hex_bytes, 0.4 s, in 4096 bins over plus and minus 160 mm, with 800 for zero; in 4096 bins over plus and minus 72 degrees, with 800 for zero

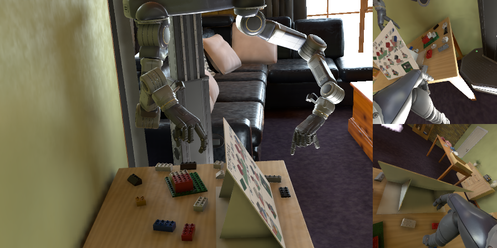R -30 553 1405, 0 100 0, 81 0 -58, 77, tips 15 1 124, 24 92 125, 6 93 125, -10 41 66, -21 39 60. L 401 713 1694, 0 100 0, 92 0 40, 71, tips 15 12 123, 15 -103 124, 6 -44 74, -10 -40 66, -21 -39 59. Base. Camera 777, -2 32 95, 100 8 0

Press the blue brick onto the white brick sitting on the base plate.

4967E4B147F77FB70F33B800800800800800800800800800800800800800800800800800800800800800437800800800800800800800800800800800800800800800800800800
